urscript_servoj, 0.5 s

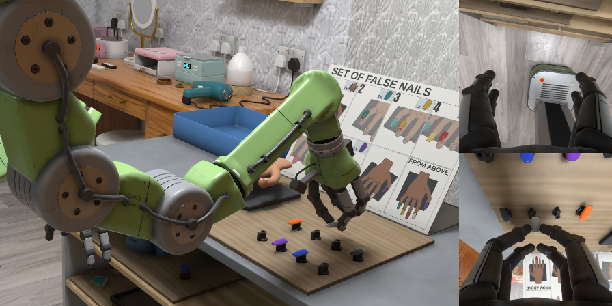R joints -1 14 39 71 138 121 49, 660 -190 825, 43 0 -90, 0 100 0, 11, tips 19 -13 147, 18 14 147, -18 9 145, -18 -9 145. L joints 2 -43 56 95 127 139 -139, 340 207 683, -1 0 -100, 11 -99 0, 126, tips 18 74 147, 18 -74 147, -18 -74 147, -18 74 147. Torso joints 567. Base. Camera -178 -838 1246, 63 72 -29, 77 -64 7
servoj([-0.0152, 0.2449, 0.6728, 1.2323, 2.4140, 2.1098, 0.8608]) # right
rq_move(234) # right
set_thumb([0.019, -0.013, 0.147]) # right
set_index([0.018, 0.014, 0.147]) # right
set_middle([-0.018, 0.009, 0.145]) # right
set_ring([-0.018, -0.009, 0.145]) # right
servoj([0.0382, -0.7420, 0.9741, 1.6562, 2.2088, 2.4344, -2.4328]) # left
rq_move(0) # left
set_thumb([0.018, 0.074, 0.147]) # left
set_index([0.018, -0.074, 0.147]) # left
set_middle([-0.018, -0.074, 0.147]) # left
set_ring([-0.018, 0.074, 0.147]) # left
set_torso([0.567])
set_base([0.000, 0.000, 0.0000])

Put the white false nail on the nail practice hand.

servoj([-0.2100, 0.2451, 0.8158, 1.2231, 2.1784, 2.3471, 0.8629]) # right
rq_move(255) # right
set_thumb([0.019, -0.008, 0.145]) # right
set_index([0.018, 0.008, 0.145]) # right
set_base([0.000, 0.000, 0.0001])
